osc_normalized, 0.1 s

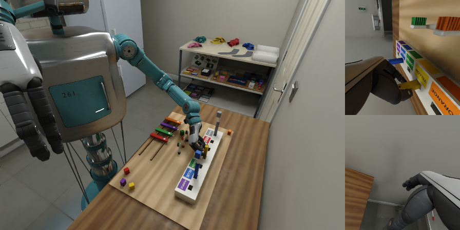R 565 -100 554, 0 0 -100, 100 0 0, 96, tips 15 -12 123, 21 106 124, 4 106 125. L 480 398 89, 65 32 -68, -44 90 1, 7, tips 17 -32 124, 16 -62 125, 7 -45 62. Base. Camera 840 -67 732, -64 47 -61, 58 82 3

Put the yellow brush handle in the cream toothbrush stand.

[0.000, 0.000, 0.000, 0.000, 0.000, 0.000, -1.00, 0.000, 0.000, 0.000, 0.000, 0.000, 0.000, 0.000, 0.000, 0.000, 0.000, 0.000, 0.000, 0.000, 0.000, 0.000, 0.88, -0.001, 0.032, 0.006, -0.002, -0.032, 0.006, 0.000, 0.000, 0.000, 0.000, 0.000, 0.000]
